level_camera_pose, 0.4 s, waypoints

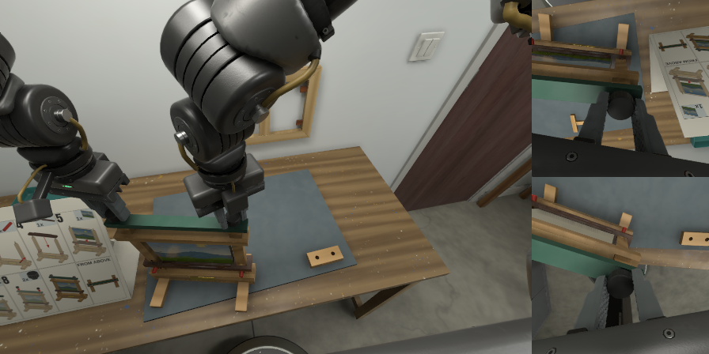R -61 365 224, 0 100 0, 87 0 49, 27. L -285 364 235, 0 100 0, -99 0 16, 27. Base. Camera 696, 0 75 66, 100 0 0
R485591306500600500587500549027 L429591309500600500401500516027 B500500500

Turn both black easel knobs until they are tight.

R485591306499600500599500511024 L429591309500600500416500554023
